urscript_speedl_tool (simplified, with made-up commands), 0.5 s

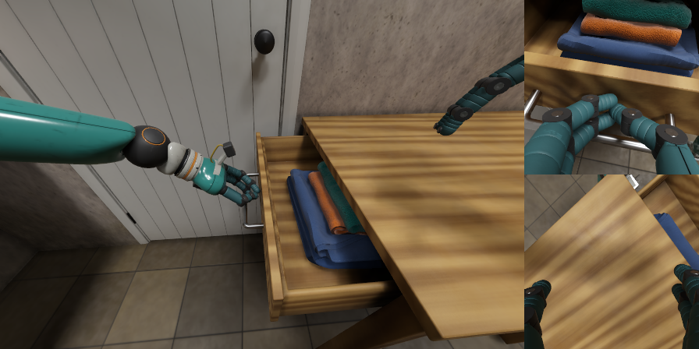R 314 98 186, -7 99 -11, -84 0 54, 126, tips 0 -75 145, 12 74 146, -12 74 146. L -23 311 298, 73 66 16, 21 0 -98, 0, tips 0 6 144, 12 -2 145, -12 -3 146. Base. Head -3 40. Camera 1050, 0 64 76, 100 0 0

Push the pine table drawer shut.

right: speedl(in_tool([0.000, 0.000, 0.000, 0.00, 0.00, 0.00]), a=5)
right: rq_move(0)
right: set_thumb([0.000, 0.000, 0.000])
right: set_index([0.000, 0.000, 0.000])
right: set_middle([0.000, 0.000, 0.000])
left: speedl(in_tool([0.012, 0.002, 0.014, 0.00, 0.00, 0.00]), a=5)
left: rq_move(255)
left: set_thumb([0.000, 0.000, 0.000])
left: set_index([0.000, 0.000, 0.000])
left: set_middle([0.000, 0.000, 0.000])
set_base([0.000, 0.000, 0.000])
set_head([0.00, 0.00])
